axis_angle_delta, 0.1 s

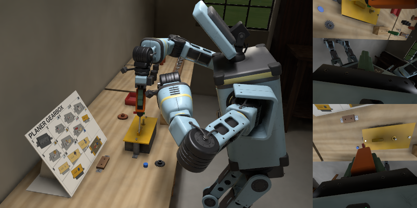R 460 88 276, -1 15 -99, 11 -98 -15, 42. L 317 136 291, 0 -64 -77, -1 -77 64, 0. Base. Camera 231 1200 815, 13 -89 -44, -99 -16 4

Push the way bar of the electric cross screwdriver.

right position: 0.9 1.9 -0.5; rotation: -0.98 -0.08 0.16 6.1; gripper: 3.2
left position: 0.0 0.0 0.1; rotation: -0.51 -0.81 0.29 0.1
base: 0.0 0.0 0.0
